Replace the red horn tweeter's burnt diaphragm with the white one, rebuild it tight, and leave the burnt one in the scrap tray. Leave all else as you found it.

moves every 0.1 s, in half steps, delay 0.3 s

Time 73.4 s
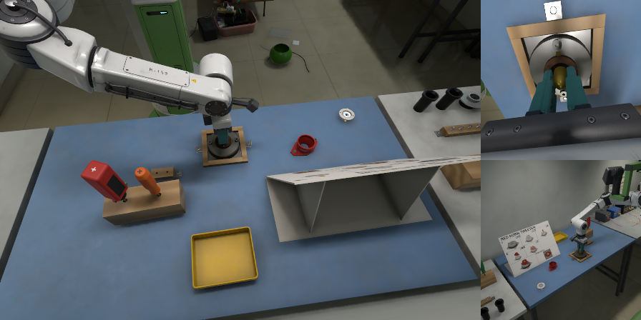C559 R486647356500600500538500408019e413553344

R501500502500390500500
R501500502500390500500
R501500502500390500500
R501500502500390500500
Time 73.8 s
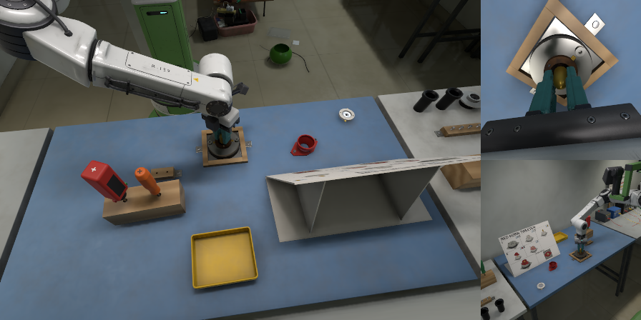C559 R486647356500600500593500463019e415549343

R501500502500392500500
R501500502500392500500
R500500500500390500500
R500500500500396500500
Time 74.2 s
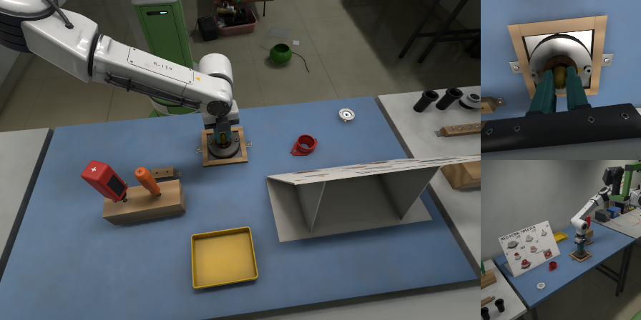C559 R486647356500600500595500532019e417545342

R500500500500434500500
hold
hold
hold
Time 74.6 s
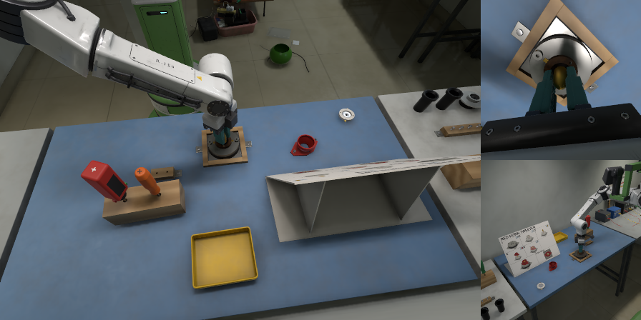C559 R487647356500600500539500592019e420541342

R500500500500500500510
R500500500500500500509
hold
hold
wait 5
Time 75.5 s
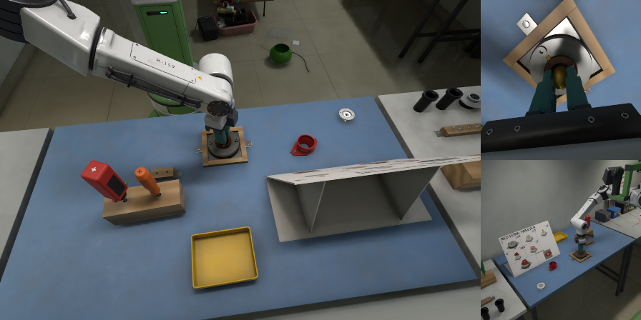C559 R487647356500600500535500594019e420541342

hold
R498500501500524500500
R498500501500566500500e491512501
R500498500500596500500
R500498500500608500500
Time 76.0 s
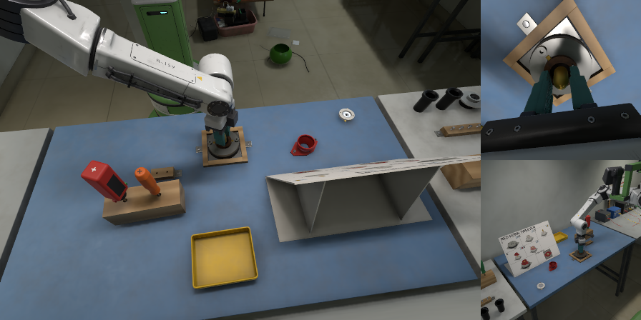C559 R487647356500600500537500593028e420542342

R501500502500610500500
R501500502500610500500
R500498500500610500500
R500498500500610500500e483524504
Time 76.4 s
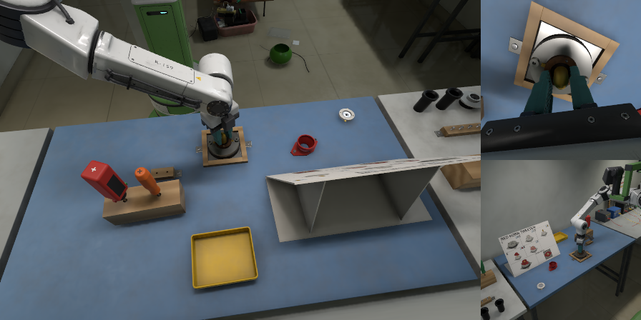C559 R486647356500600500588500548028e418545342

R498500501500608500500
R500500500500608500500
R500500500500610500500
R500500500500610500500
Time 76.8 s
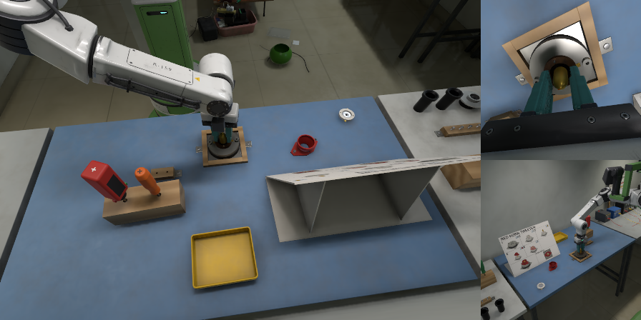C559 R486647356500600500598500480028e416548343

R500500500500608500500
R501498502500608500500
R500500500498610501500
R500500500498610501500e485534510
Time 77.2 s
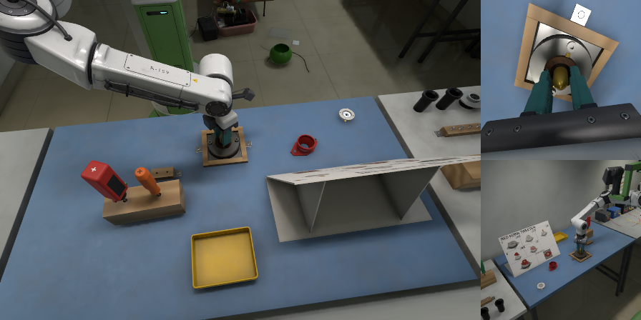C559 R486647356500600500546500411028e412554344

R500500500500610500500
R500500500500610500500
R500500500500608500500
R498500501500608500500
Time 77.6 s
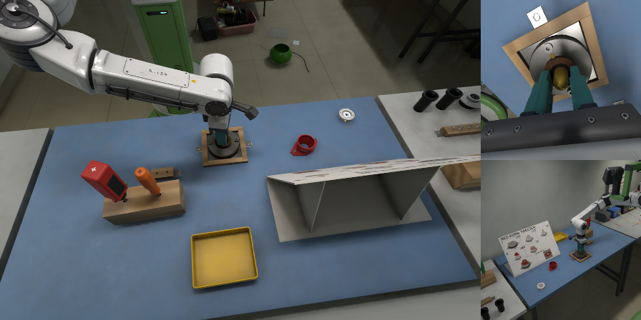C559 R487647356500600500469500405028e409560346

R500498500498610501500
R500500500498610501500
R501500502500610500500
R500500503500608500500
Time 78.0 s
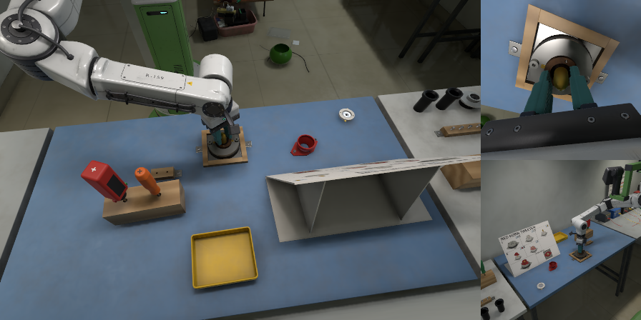C559 R486647356500600501410500456028e407567349

R500498500500608500500e492544523
R500498500500610500500
R500500500500610500500
R501500502498608501500
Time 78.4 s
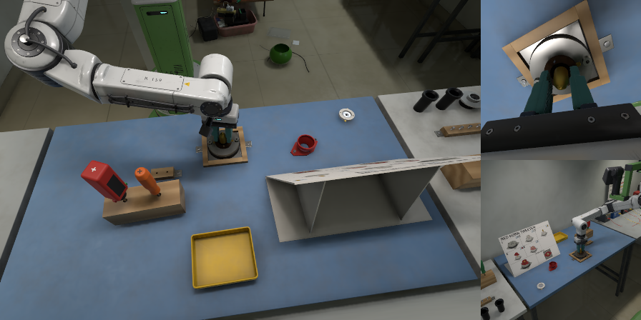C559 R487647356500600500406500533028e405575353

R500500500498584501500
R500500500500544500500
hold
hold
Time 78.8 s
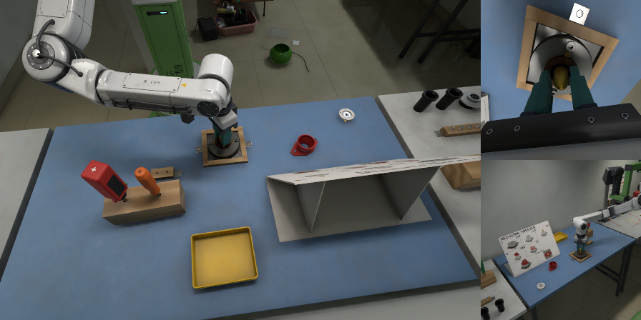C559 R487647356500600500449500586028e404582357

hold
hold
R501500502500500500472
hold
hold
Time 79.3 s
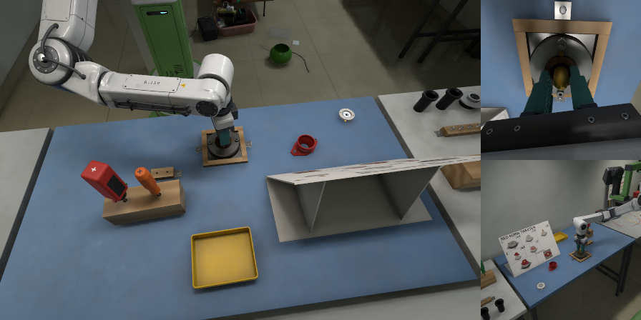C559 R487647356500600500467500594028e404584358

R498498501
hold
hold
R500498500500492500500
R500498500500456500500
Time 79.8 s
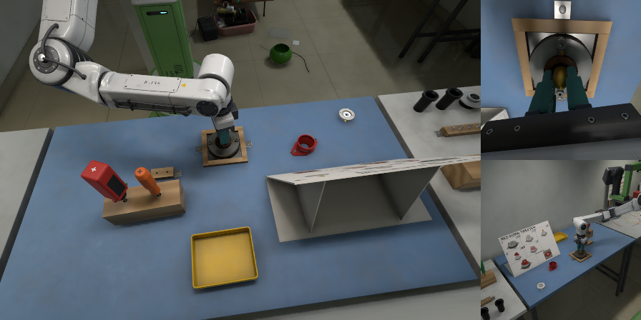C559 R487647356500600500467500594020e404584358

R500498500500416500500
R500498500500396500500
R499498498500392500500
R499498498500392500500
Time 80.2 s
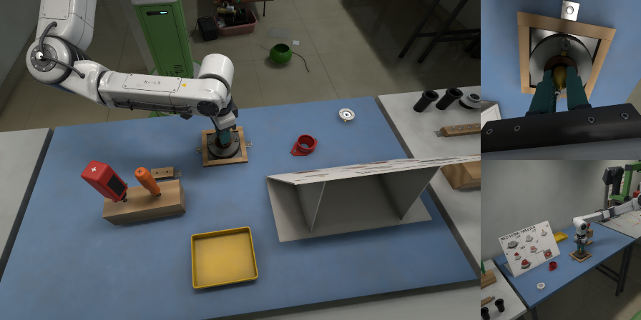C559 R487647356500600500440500580020e404580356

R499498498498390501500
R499498498498390501500
R502496499500392500500
R502496499500392500500
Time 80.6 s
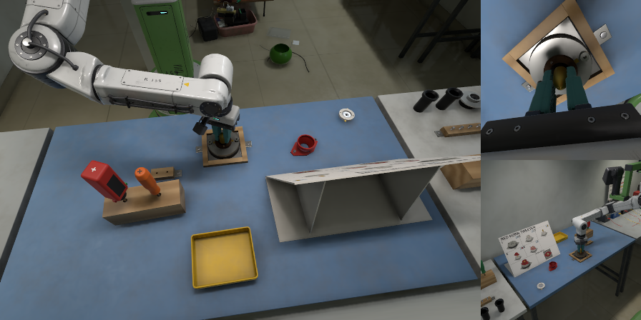C559 R486647357500600500401500513020e406571351

R502496499499392498500
R502496499499392498500e509470489
R502496499499392498500
R502496499500392500500
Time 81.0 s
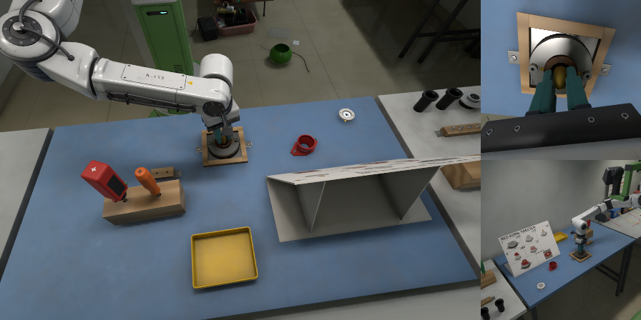C559 R486647357500600500415500447020e408565348

R502496499500390500500
R503496500500390500500
R503496500502392499500
R503496500502392499500
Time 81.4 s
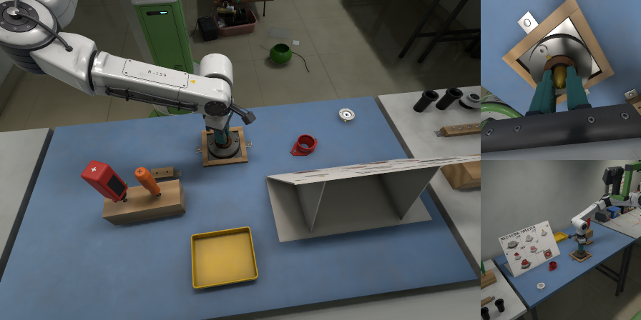C559 R486647356499600500488500401020e411557345

R501496502502392499500
R501496502502392499500
R501496502502390499500e505484497
R501496502500390500500
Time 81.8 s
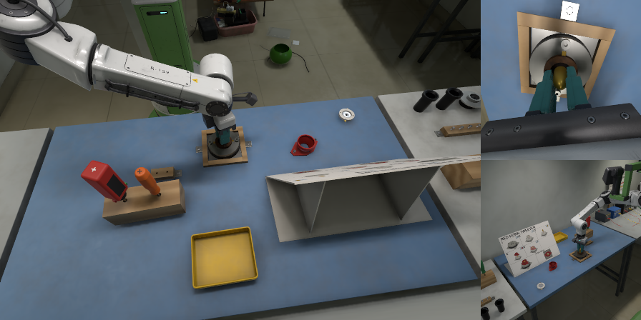C559 R486647356500600500554500416020e413552344

R501494502500392500500
R500496503500392500500
R498498501500398500500
R498500501500436500500
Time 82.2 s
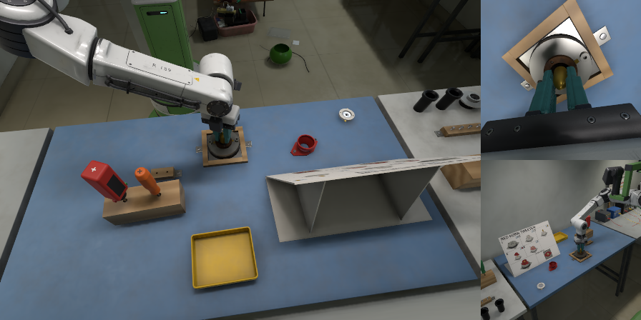C559 R487646356500600500599500489020e416547343

R498500501501476502500
hold
hold
R498484501
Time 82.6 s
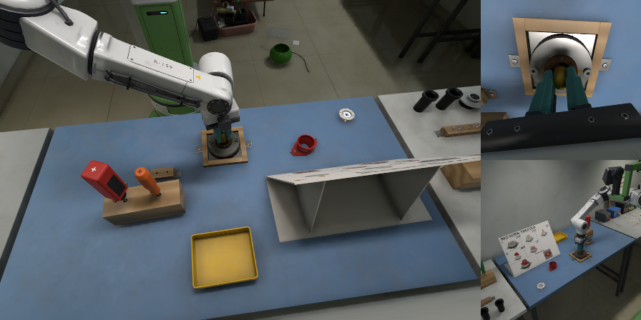C559 R487646356500600500593500537020e418544342

R501468502
R510458507500508500500
R522460514500518500500
R537476521500530500500
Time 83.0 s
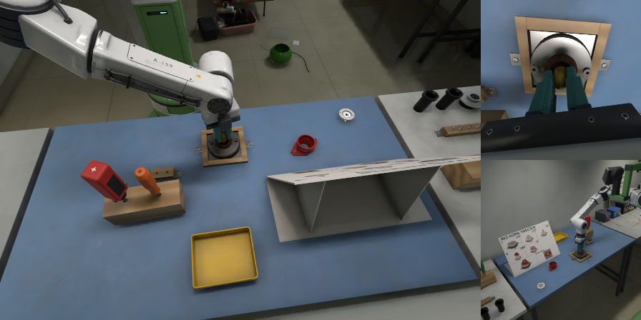C559 R487643356500600500593500537020e417542342

R548494527500536500500
R554504531500540500500
R554504531500540500500
R552504532499540498500
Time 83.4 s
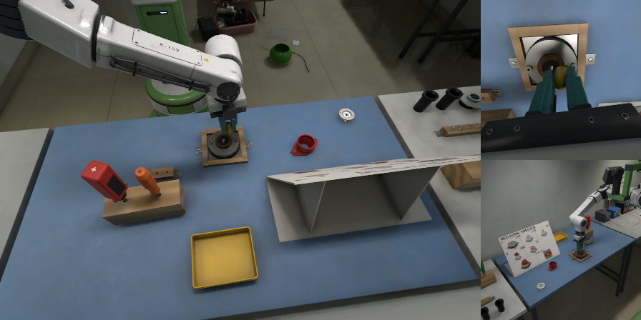C559 R494638361500600500598500519020e423541342

R552506532499540498500
R554506531500538500500
R554506531500538500500
R547514528500540500500
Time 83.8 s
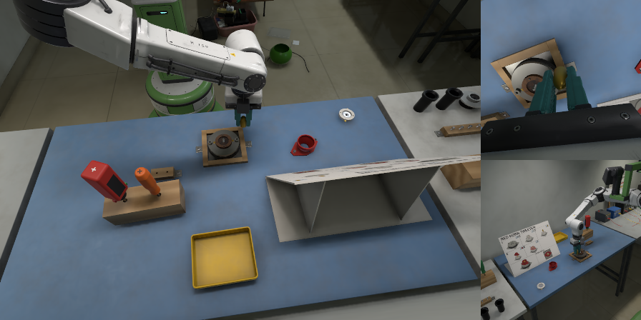C559 R505640367500600500599500489020e434545343

R538522522499540498500
R525536514499540498500
R513548508500538500500
R505552504500534500500
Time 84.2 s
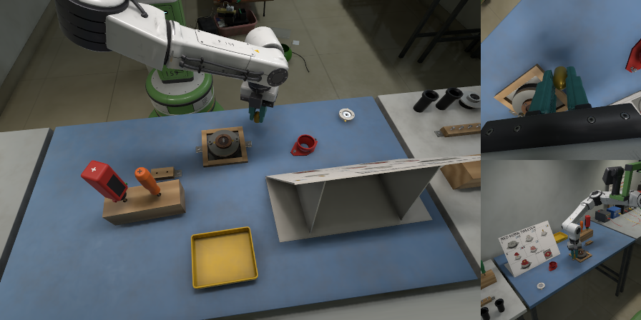C559 R515643373500600500592500461020e445549347

R501546502500526497500
R498534501499514498500
R499520498500506500500
R501508502
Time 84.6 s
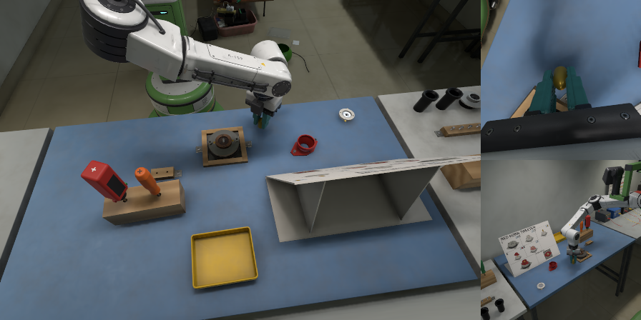C559 R517653374500600500580500440020e447557349

hold
hold
hold
R500498500500500500514
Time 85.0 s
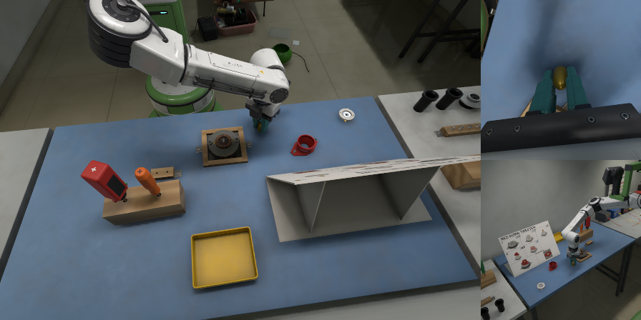C559 R517656374500600500578500438020e447559350

hold
hold
hold
hold
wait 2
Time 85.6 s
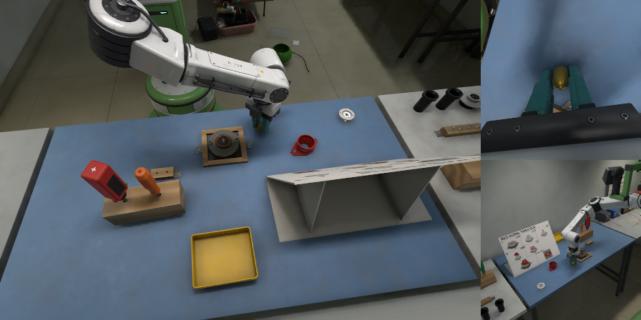C559 R517656374500600500578500438034e447558350

hold
R499468498500500500532
R496440498
R491440494501510492500e460474482
R485462493506520484500e438494482
R476478487509528479500
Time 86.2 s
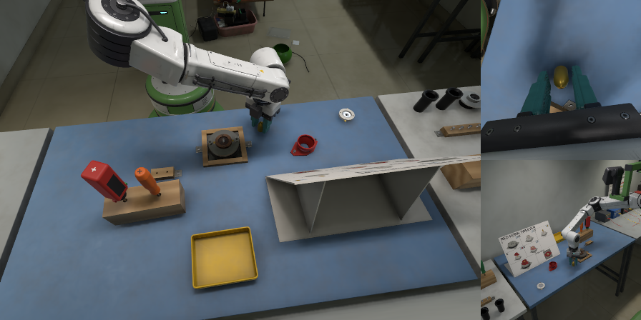C559 R517653374500600500578500438034e447557349

R472486485508530477500
R471492484508530477500
R472494485508530477500
R474492484508532477500
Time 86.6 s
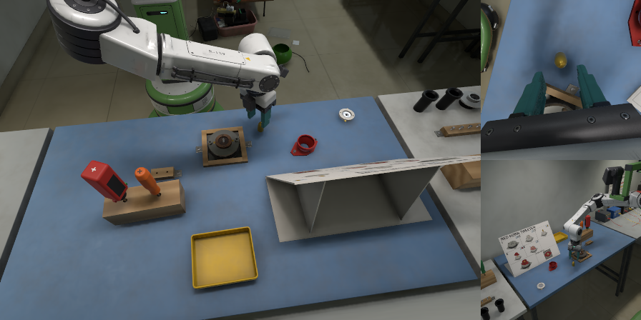C559 R513644372512599503568494426056e431554345

R474492484509530474500
R473494482509530474500
R470494482508530477500
R471492484508530477500
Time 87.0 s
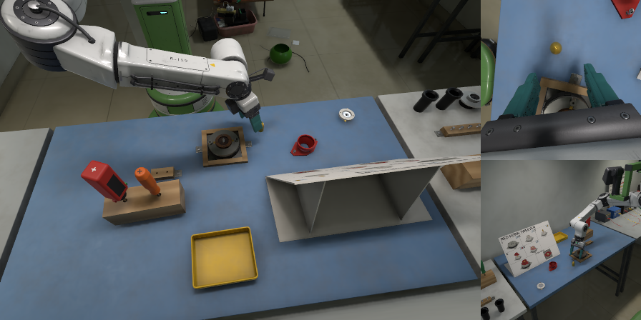C559 R507642368530595504548489413066e412558345

R473492482508530477500
R473492482508530477500
R473492482508530477500
R470492482507530475500
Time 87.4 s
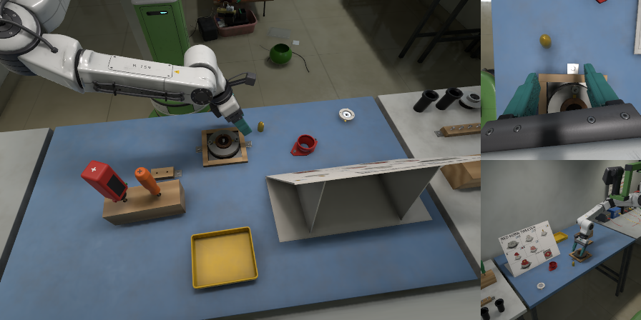C559 R501641364547588501525488404066e394564351

R472492481507530475500
R472494481508530477500
R473496482508530477500
R476504483507528478500
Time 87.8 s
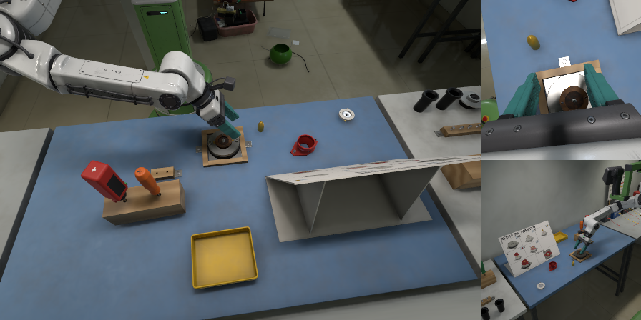C559 R495639360561579494502491400066e378572361

R481512487507522483500
R487522492503512490500
R492530496
R497540500
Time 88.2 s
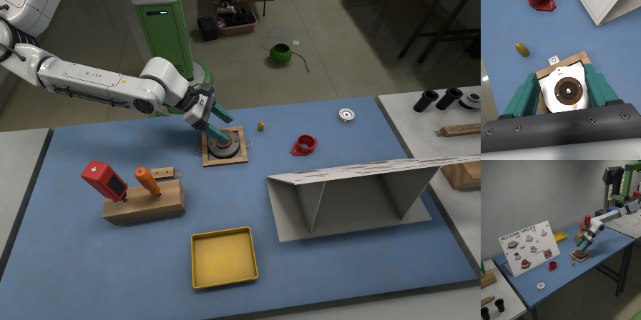C559 R490639357571569484480498402066e367580374

R500540500
R500528500
hold
hold
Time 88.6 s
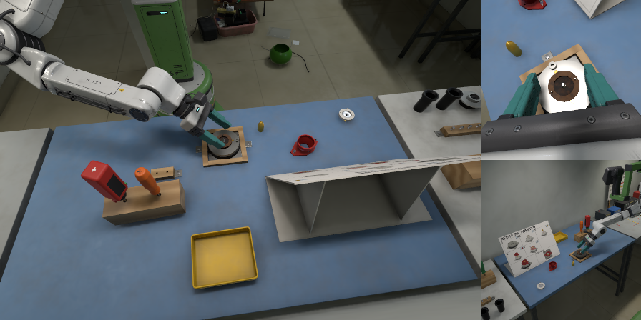C559 R488646356572567482477500403066e367584376

hold
R500498500500500500460
R500498500500500500460
R500500500500500500460
R500500500500500500460
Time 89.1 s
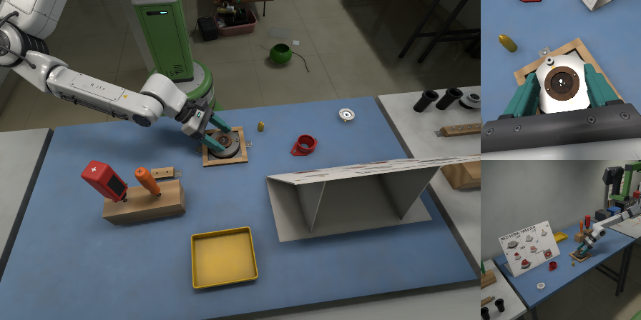C559 R489649356572567482477500403066e368584376

R500500503500500500460
R500500503500500500490
R500496500500500500490
R500490500501500502490
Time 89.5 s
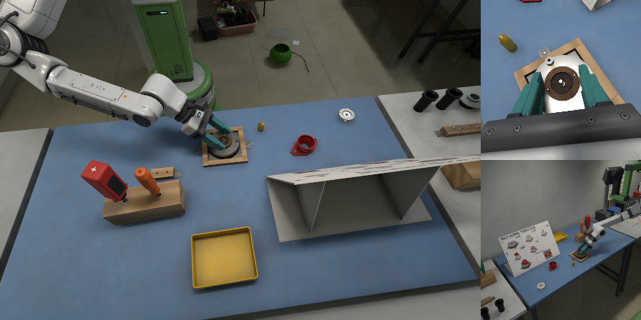C559 R489648356572567482477500403050e368584377

R500478500
R500470500
R500458500
R500446500
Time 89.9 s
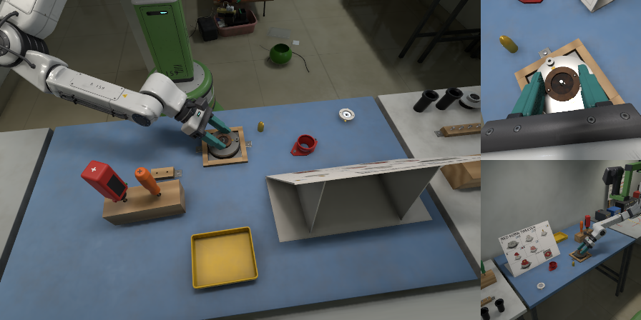C559 R489647356572567483477500403050e367583376

R499452498
R500474500
hold
hold
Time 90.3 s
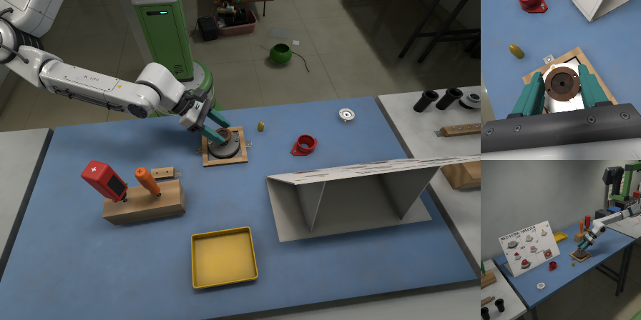C559 R488638356572567483477500403050e366581375

hold
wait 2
R504496475500516500500
R509494450500532500500
R512492438501538502500e530560528
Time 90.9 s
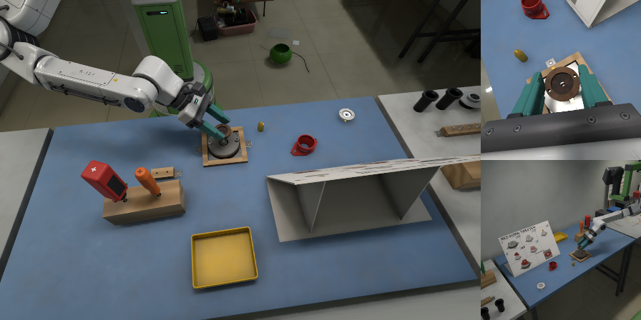C559 R489636356572567483477500403050e366580375

R509490437501540502500e538554522
R509492440501540502500
R507494441500540503500
R505498438501540504500
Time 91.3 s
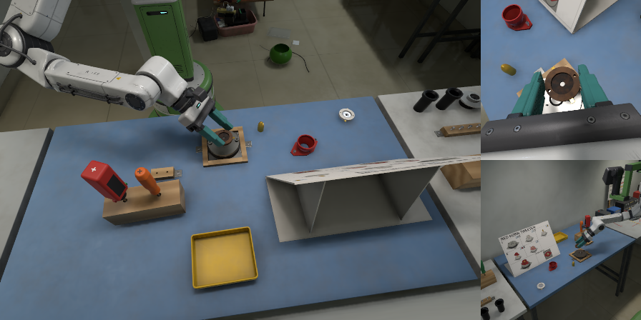C559 R490635346566568469457501410050e371591381

R501500433500540503500
R501502426498540501500
R502502420497540500500
R499504420497536500500e553514485
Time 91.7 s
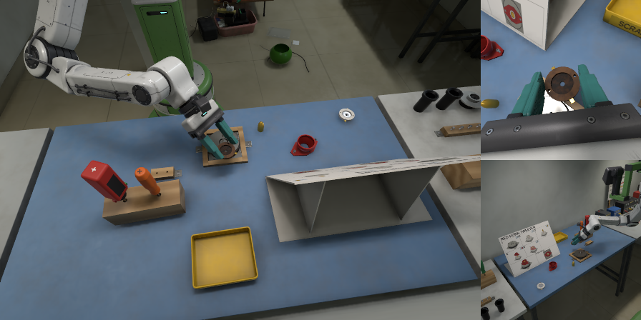C559 R492634335556569454436501423050e379599383

R499508422498534501500e530464439
R497510416498534501500e519408388
R495508403497536500500e529388379
R496508397497538500500e549404404
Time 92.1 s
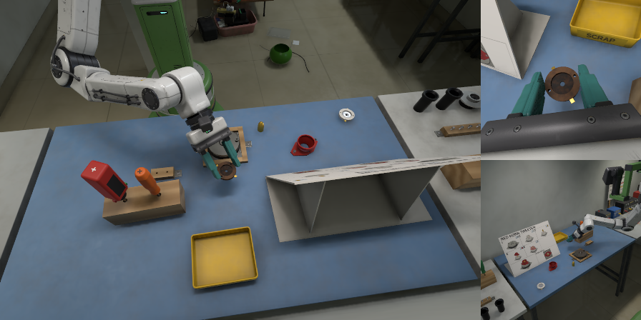C559 R492635317539569439416500446050e391602378

R497508402499538498500e564428431
R495508406499538498500e571450452
R491510408497540500500e576464466
R494512411498540501500e587464470
